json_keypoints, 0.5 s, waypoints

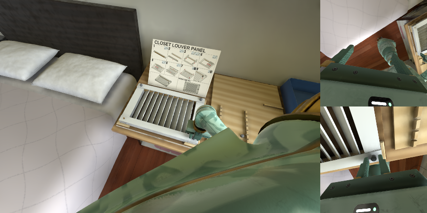R 231 -307 858, -1 0 -100, -71 -70 0, 28. L 392 413 1369, 0 0 -100, 0 -100 0, 110. Base. Head -28 56. Camera 88 -33 1516, 49 -26 -83, -47 -88 0
{"right": {"points": [231.9, -307.1, 978.5, 248.1, -290.1, 858.4, 214.2, -323.6, 858.6]}, "left": {"points": [391.8, 412.9, 1488.8, 391.5, 348.1, 1368.7, 391.6, 478.1, 1368.9]}, "base": [0.0, 0.0, 0.000], "head": [-0.488, 0.979]}

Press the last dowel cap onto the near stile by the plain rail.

{"right": {"points": [226.8, -371.0, 1001.5, 243.3, -352.5, 881.7, 218.5, -393.1, 881.5]}, "left": {"points": [391.7, 412.9, 1488.8, 391.4, 348.1, 1368.7, 391.4, 478.1, 1369.0]}}
